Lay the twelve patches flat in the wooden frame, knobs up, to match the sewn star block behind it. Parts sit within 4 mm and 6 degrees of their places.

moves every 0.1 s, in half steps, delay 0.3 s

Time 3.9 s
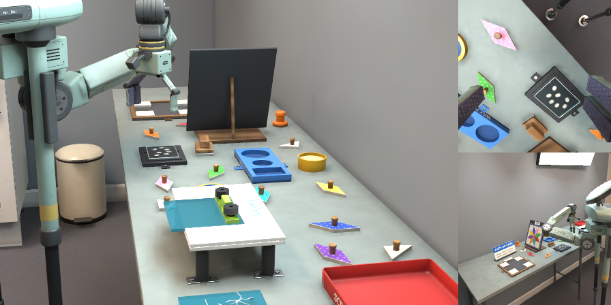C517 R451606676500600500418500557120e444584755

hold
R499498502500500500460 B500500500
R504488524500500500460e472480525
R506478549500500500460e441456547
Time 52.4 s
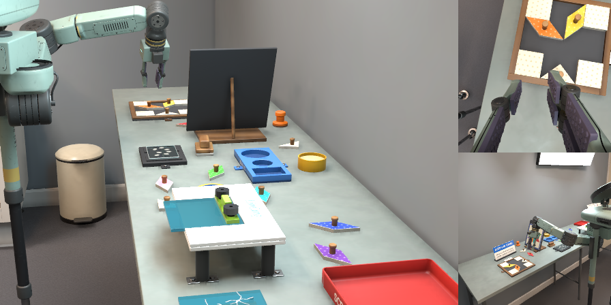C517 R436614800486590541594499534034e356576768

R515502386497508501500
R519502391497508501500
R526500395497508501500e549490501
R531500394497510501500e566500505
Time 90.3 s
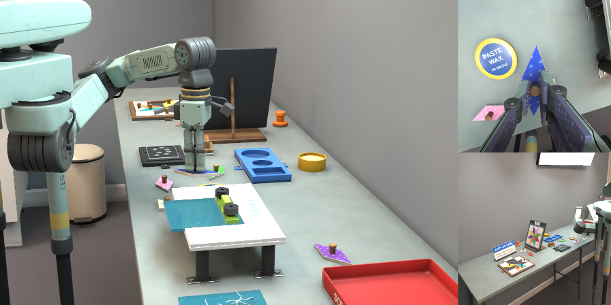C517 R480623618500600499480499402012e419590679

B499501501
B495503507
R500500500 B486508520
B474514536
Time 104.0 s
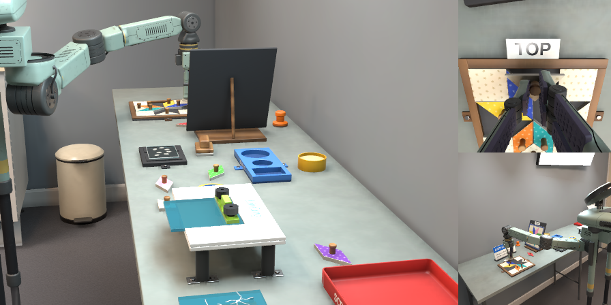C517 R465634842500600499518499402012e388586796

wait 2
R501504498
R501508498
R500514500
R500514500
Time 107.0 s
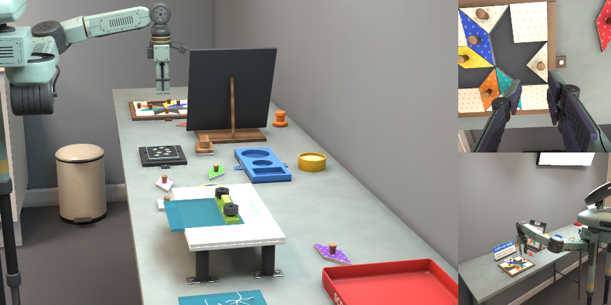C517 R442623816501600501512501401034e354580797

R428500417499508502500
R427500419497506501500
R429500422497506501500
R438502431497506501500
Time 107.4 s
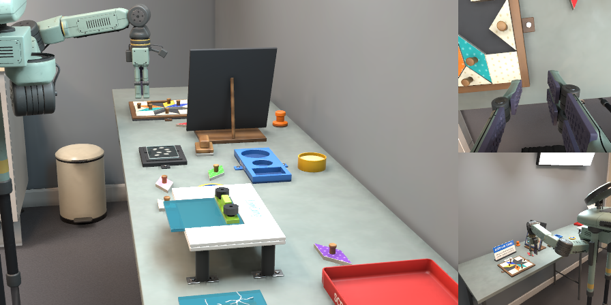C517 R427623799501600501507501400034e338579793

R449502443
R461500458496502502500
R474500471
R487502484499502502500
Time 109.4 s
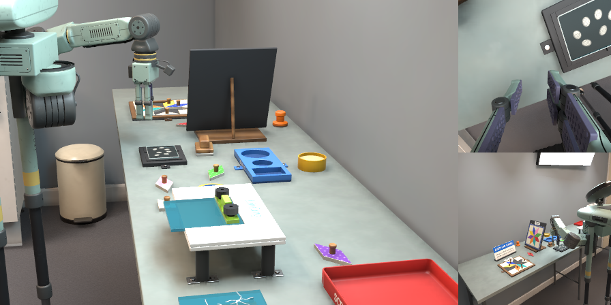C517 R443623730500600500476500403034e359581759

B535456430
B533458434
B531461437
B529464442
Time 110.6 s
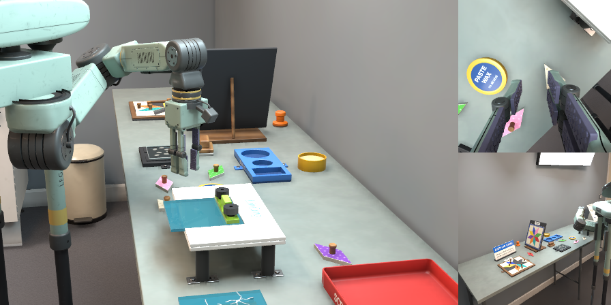C517 R475623613500600500431500428034e418581680

hold
hold
hold
hold
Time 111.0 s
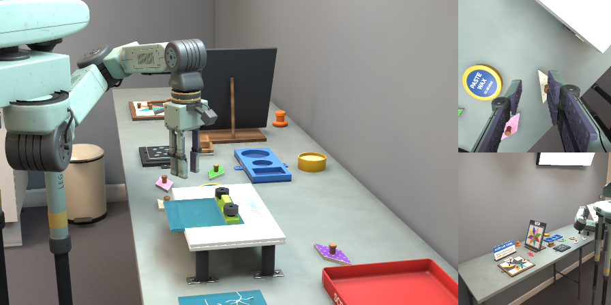C517 R475623611500600500430500429034e418581678

R509476494500502500500
R519450486
R541442470500504500500
R563448451500506500500
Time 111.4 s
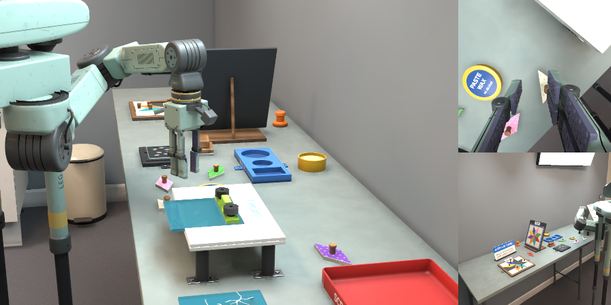C517 R475623610500600500430500429034e418581678

R579462437500506500500
R583474435500506500500
R584482433500506500500e593486441
R585488432499506497500e592496436
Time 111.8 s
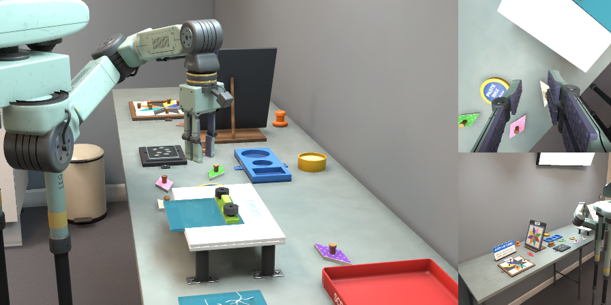C517 R486611603500600500427499431034e429574672

R585496432499506497500
R585498432501506498500
R584502430501506498500
R586504427499506497500
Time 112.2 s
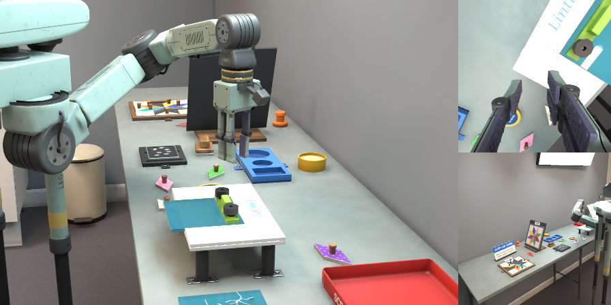C517 R504607588499600500424499434034e449569660

R585510429499506497500
R583516428499506497500
R579526430
R578536432499506497500
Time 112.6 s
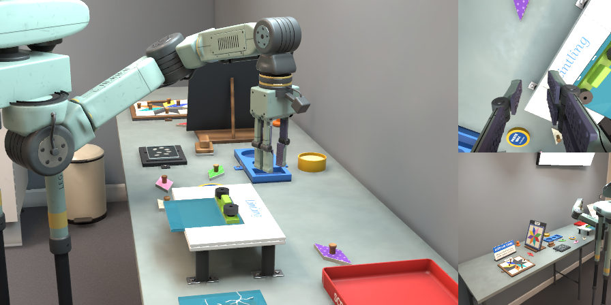C517 R522607573499600500422499438034e465569643

R573550436499506497500
R563564443501506498500
R545572460501506498500
R528570475499504497500
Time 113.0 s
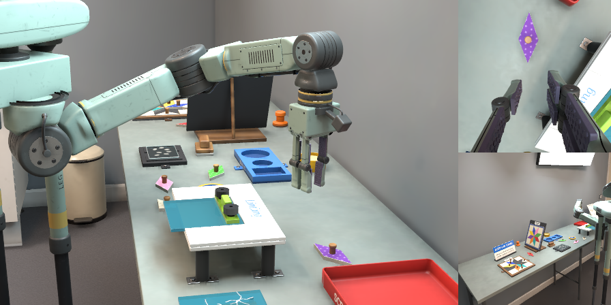C517 R539613558499600500419499441034e478572624

R514556490
R505540496498502499500
R503522499
R502508501
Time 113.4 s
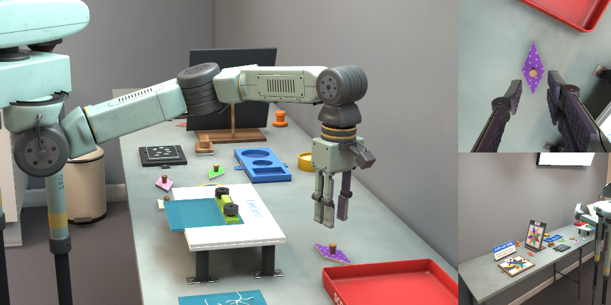C517 R548627551499600500417499444034e484580613

hold
hold
hold
hold
hold
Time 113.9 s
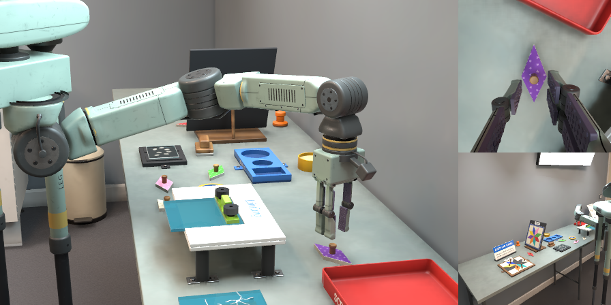C517 R548631550500600500417499444034e485582613

R499500502
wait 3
R502524501
R501548503
R501550503500498500500
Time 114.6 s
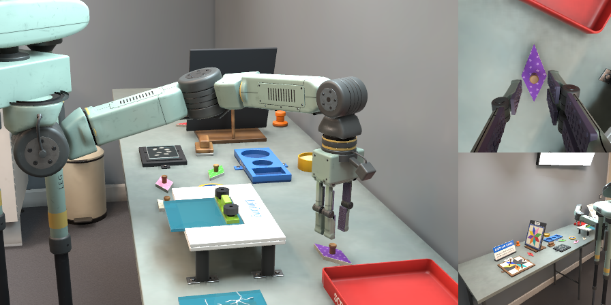C517 R548631551500600500417499444034e485582614

R500534500500498500466
R501518498
R500510500
hold
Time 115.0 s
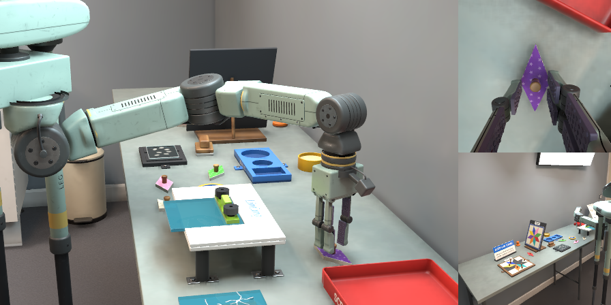C517 R548640551500600500417499444034e485586615

hold
hold
hold
hold
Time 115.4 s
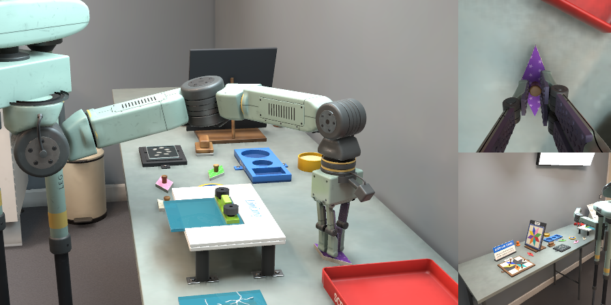C517 R548641551500600500417500444013e485587616

hold
R500472500
R496442502500502500500
R489412510500504500500
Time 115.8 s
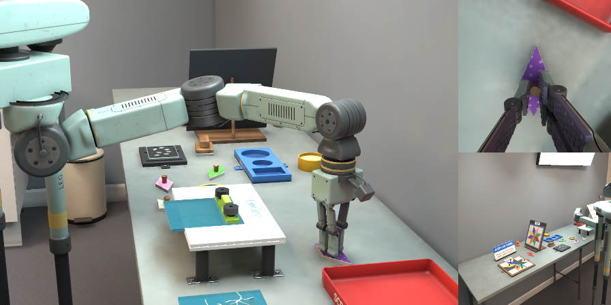C517 R548641551500600500417499444012e485587616

R482400520500508500500
R473398530500510500500
R463408543500512500500
R451422554502512501500
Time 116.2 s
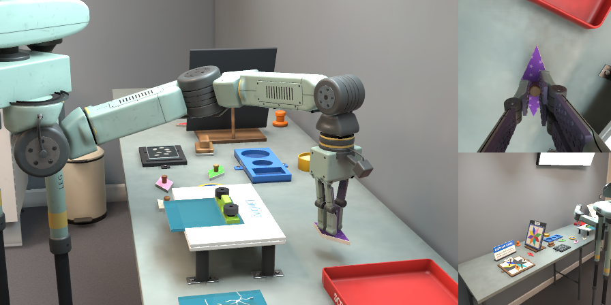C517 R547628552500600500416500446012e484582615

R442436563501512503500
R436450573501512503500
R431464579502512501500
R428478582501514503500
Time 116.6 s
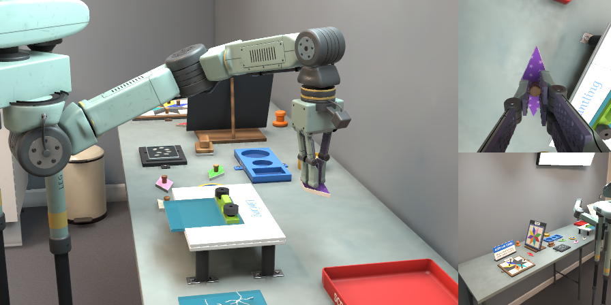C517 R538609562501600500412500453012e478572623

R426488583499514502500
R425496585499512502500
R425502585501512503500
R426508583501514503500
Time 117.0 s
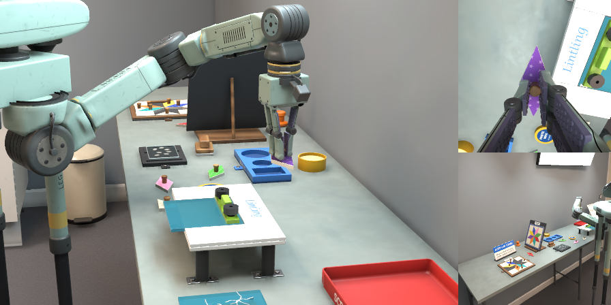C517 R523601579501600500407500462012e467568641

R426512583501514503500
R426520583501512503500e409508567
R428528582501512503500e403508561
R432542575501514503500e402514555
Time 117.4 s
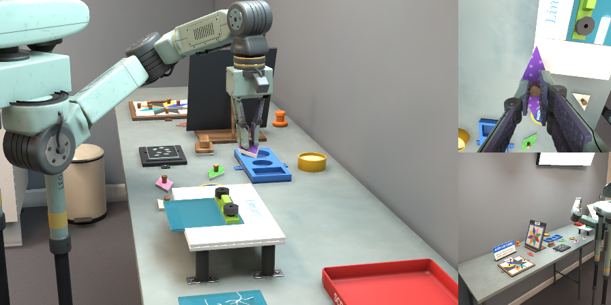C517 R507602596501600500404501471012e452571658

R438556569499514502500e406520546
R453566550499512502500e425530537
R470566531500510500500
R486554515502508501500
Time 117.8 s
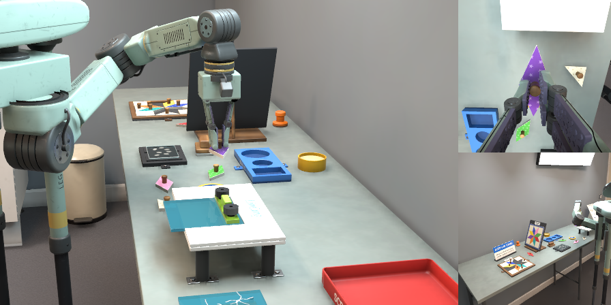C517 R491609613500600500402500481012e431574672

R495540508e487508506
R499518502500502500500e490492501
hold
R500500500
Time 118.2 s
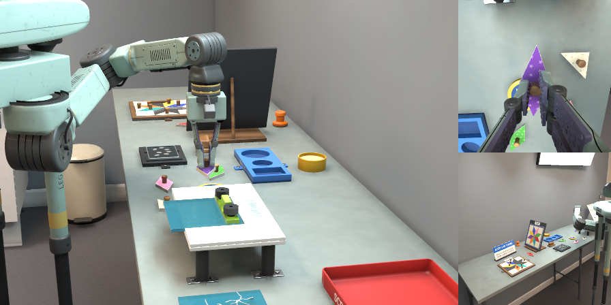C517 R486622619500600500401500488012e420581678

hold
B499501501
B497503504
B492507511
B486512519
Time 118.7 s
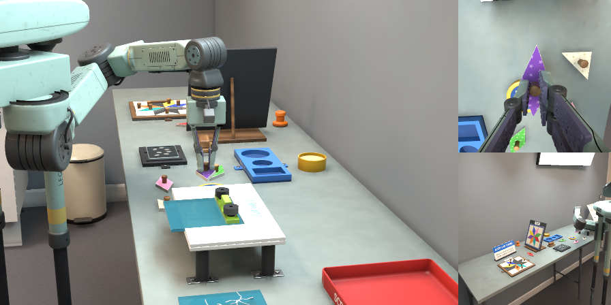C517 R485623619500600500401500488012e419580678

B480517527
B475522535
B470526542
B465530549
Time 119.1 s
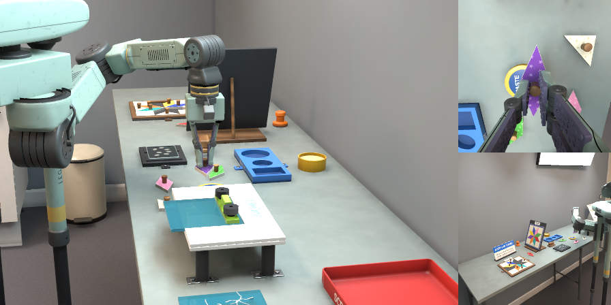C517 R484623630500600500401500484012e416580684

B461532553
B457535557
B455537561
B452539566
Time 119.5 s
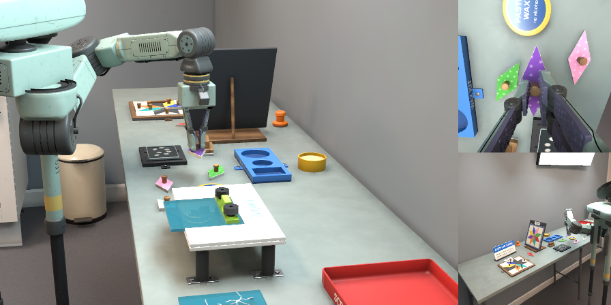C517 R477623665500600500404500471012e404580707

B451539566
B449540568
B450540567
B452539566
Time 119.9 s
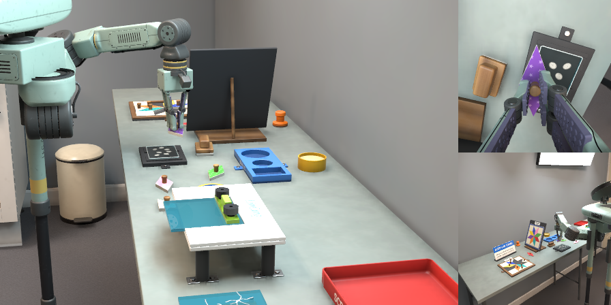C517 R460623711500600500411500454012e380580738

B453539565
B455537562
B458535558
B461532553
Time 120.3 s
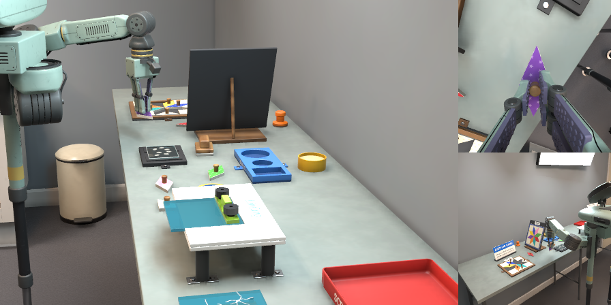C517 R432623756500600499422500437012e348580767

B466528546
B471524539
B477519532
B483515525
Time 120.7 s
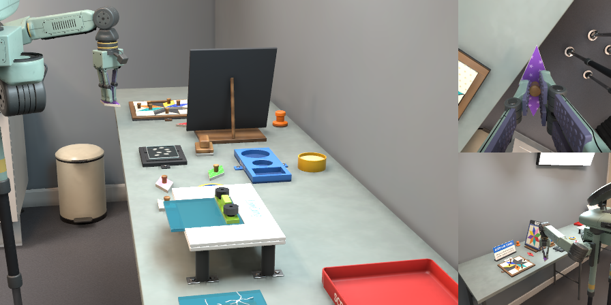C517 R401623790500600499434500425012e316580787

B489511517
B494506509
hold
hold
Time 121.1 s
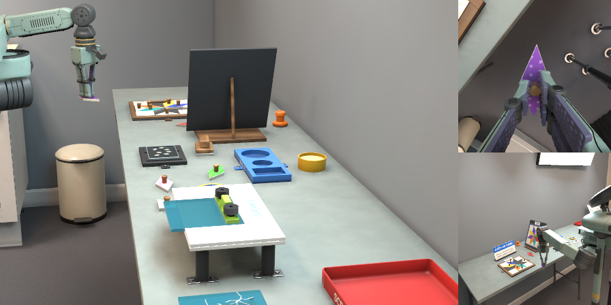C517 R383623805500600500441500419012e296580795

hold
hold
hold
hold
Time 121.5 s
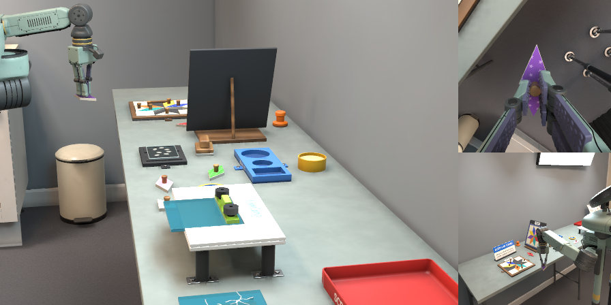C517 R381623806500600500442500419012e293580797

R521500516500504500500
R545500534500508500500
R567500551500512500500
R578500560500514500500
R584500565503514499500
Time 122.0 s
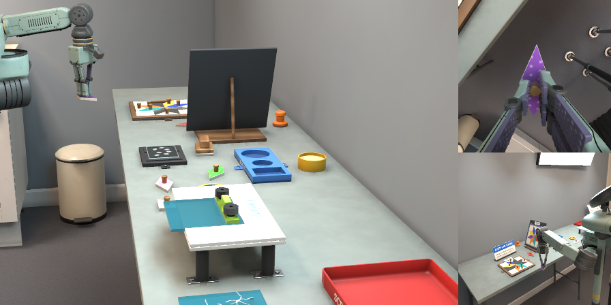C517 R382623808500600500441500419012e294580798

R584500565503514499500
R586500566501516498500
R584500565501516498500
R583502564504514498500
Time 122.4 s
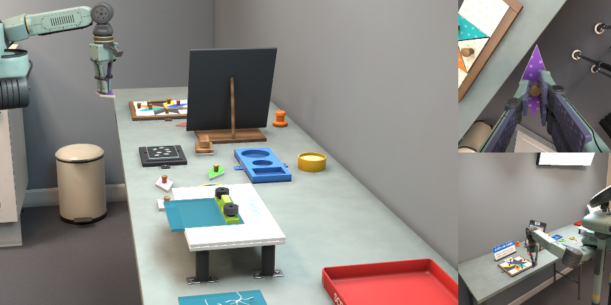C517 R398623820499600499434499425012e311580806

R583506564504514498500
R582514565503514499500
R581526562501514498500
R565540550503512499500
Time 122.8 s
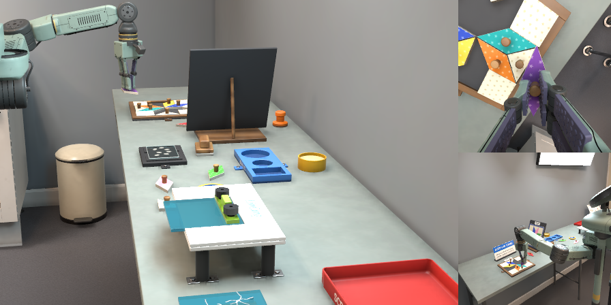C517 R416623834499600499426499433012e331581812

R545548537503510499500
R525542521
R511534509
R503520502
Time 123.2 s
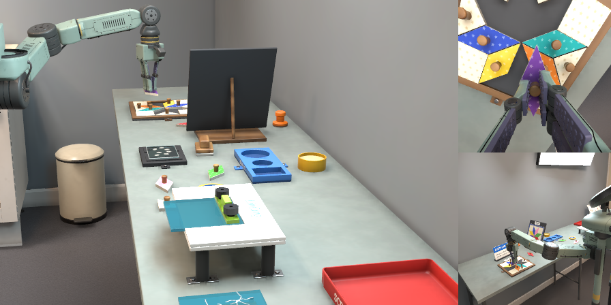C517 R432629847499600499419498441012e351584813

hold
hold
hold
hold
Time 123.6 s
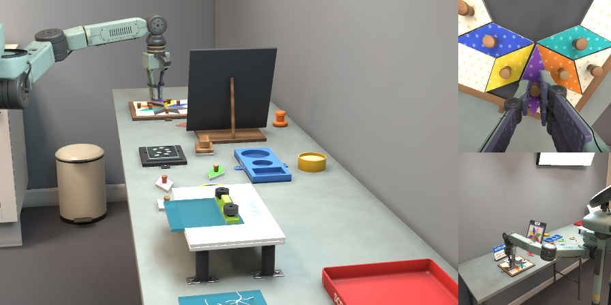C517 R435636849499600500418499443012e354588814

hold
hold
R501500498
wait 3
R501504503
R501508503
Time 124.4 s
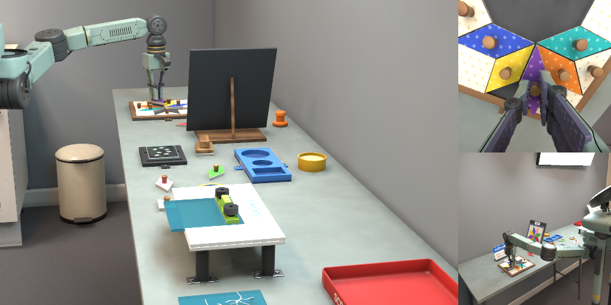C517 R436636849499600500418499443012e354588814

R500514500500498500500
R500516500
R500514500
R498510499
hold
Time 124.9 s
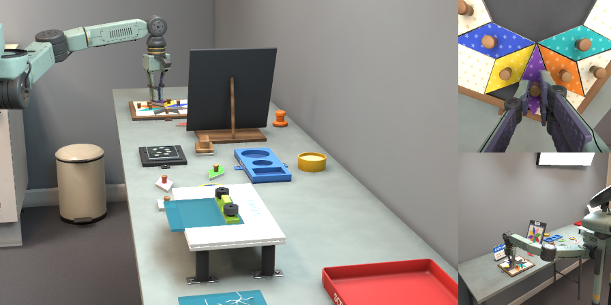C517 R436638849499600500418499442012e354589814

hold
hold
R500500500500500500510
hold
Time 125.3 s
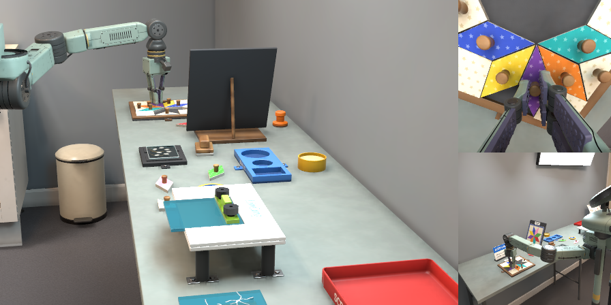C517 R435640849499600500419499442012e353590814

hold
hold
R501486498
R501460496
R500436478500504500500
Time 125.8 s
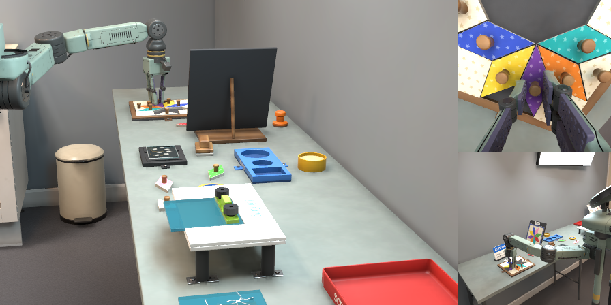C517 R435640849499600500419499442022e353590814

R502426453500508500500
R503436426500510500512
R505462405500512500500
R504486395500514500500
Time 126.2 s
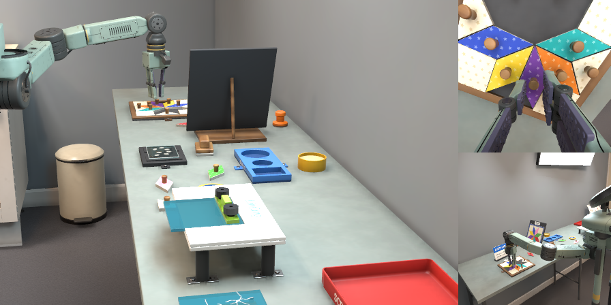C517 R436632848500600500418500443022e354586813

R506496389498514499500
R506500392497514501500
R507502390497514501500
R510502390499514502500
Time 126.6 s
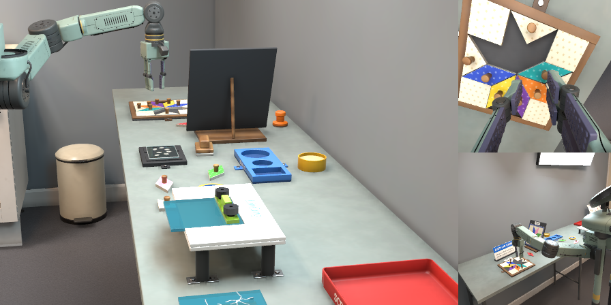C517 R437623829500600501413500450034e350580812

R510500390499514502500
R511500392497514501500
R512502391498514499500
R514500390498514499500
